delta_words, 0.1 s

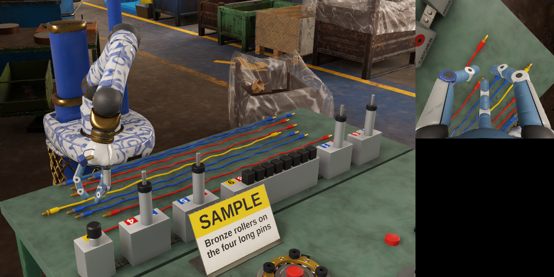R -304 661 1135, -19 96 -18, -68 0 73, 23, tips 0 -20 147, 17 10 147, -17 10 147. Base. Camera 764, 0 40 91, 100 1 0

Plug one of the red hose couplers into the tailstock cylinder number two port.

R right 1 down 29 near 15 cw 2 open 1t500500500i500500500m500500500 B500500500
